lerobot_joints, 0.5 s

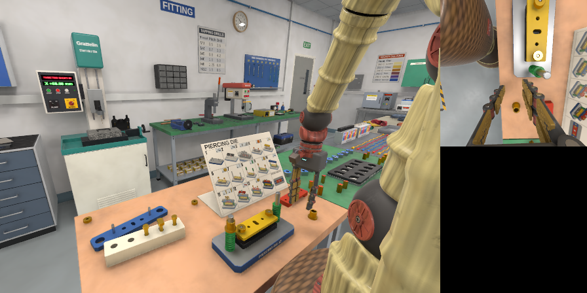R joints 33 -12 37 120 2 36 45, 329 -190 131, 0 2 -100, 99 17 0, 42. Torso joints 238. Base. Camera -43 337 496, 83 -47 -29, -49 -87 1
{"j1.pos": 33.4, "j2.pos": -12.3, "j3.pos": 37.2, "j4.pos": 119.9, "j5.pos": 1.7, "j6.pos": 35.7, "j7.pos": 45.5, "grip.pos": 32, "t1.pos": 237.9, "forward.pos": 0.0, "left.pos": 0.0, "turn_left.pos": 0.0}

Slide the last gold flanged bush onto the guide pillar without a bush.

{"j1.pos": 42.8, "j2.pos": 0.8, "j3.pos": 38.4, "j4.pos": 107.4, "j5.pos": 0.6, "j6.pos": 33.6, "j7.pos": 36.4, "grip.pos": 32, "t1.pos": 237.9, "forward.pos": 0.0, "left.pos": 0.0, "turn_left.pos": 0.0}
